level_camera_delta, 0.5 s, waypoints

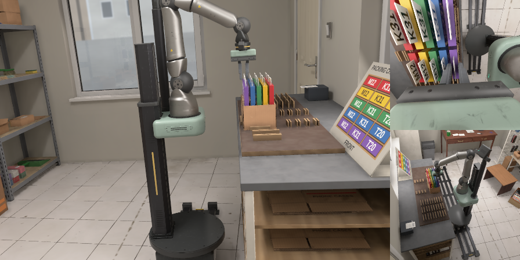R 211 184 1591, 0 100 0, -99 0 11, 16. Base. Camera 1251, -2 25 97, 100 7 0

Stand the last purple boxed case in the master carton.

R490430500500500500542 B500500500
